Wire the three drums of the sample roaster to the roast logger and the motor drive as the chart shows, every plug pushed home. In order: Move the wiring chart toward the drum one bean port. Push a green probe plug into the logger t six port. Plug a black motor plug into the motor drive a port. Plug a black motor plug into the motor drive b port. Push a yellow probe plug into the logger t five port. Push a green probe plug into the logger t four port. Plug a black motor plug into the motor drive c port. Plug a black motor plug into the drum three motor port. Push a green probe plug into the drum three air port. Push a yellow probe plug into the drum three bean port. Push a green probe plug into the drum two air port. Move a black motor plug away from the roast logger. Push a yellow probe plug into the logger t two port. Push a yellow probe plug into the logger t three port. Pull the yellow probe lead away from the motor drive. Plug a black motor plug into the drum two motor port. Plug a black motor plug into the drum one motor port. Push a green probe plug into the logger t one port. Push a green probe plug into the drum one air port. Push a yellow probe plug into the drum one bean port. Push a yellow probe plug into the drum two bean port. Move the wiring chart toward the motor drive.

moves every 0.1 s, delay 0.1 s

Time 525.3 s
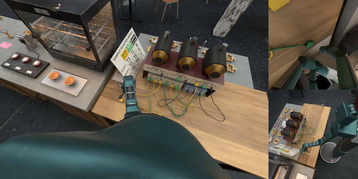C561 R480698370472572563470431566042t500530606i526515652m475515653e500635280 E519560

R499500500
hold
hold
R500504499500499500500
R499509499500498500500
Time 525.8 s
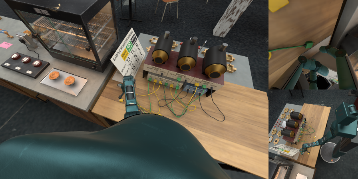C561 R480698370471572563469431565042t500530606i526515652m475515653e500635280 E519560

R499513499500497500500
R499516499500497500500
R500517499500498500500
R500515500
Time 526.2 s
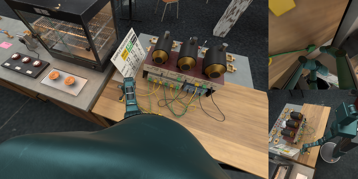C561 R479705369468572562467431564042t500530606i526515652m475515653e500634281 E519560

R500512500500499500500
R500509500
R500506500
R500503500
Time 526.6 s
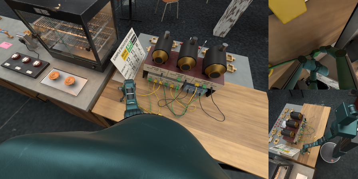C561 R479709369468572561466431564042t500530606i526515652m475515653e500633283 E519560

R500502499
hold
hold
hold
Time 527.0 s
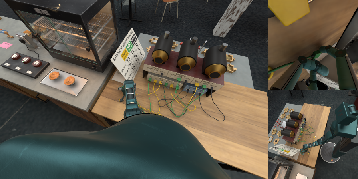C561 R479709369468572561466431564042t500530606i526515652m475515653e500633283 E519560

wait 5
Ri492496502m508496502
Ri485491494m516491493
Ri483490492m517490492
Ri484491491m517490491
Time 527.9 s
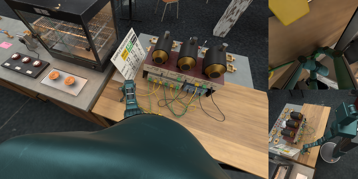C561 R479709369468572561466431564032t500530606i519511651m482510651e500633283 E519560

Ri484491491m516491491
hold
hold
hold
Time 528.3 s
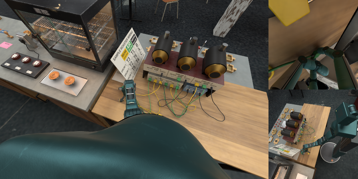C561 R479709369468572561466431564031t500530606i519511651m483510651e500633283 E519560

hold
R500496500
R500491500
R502488498500501500500
R504487495500503500500
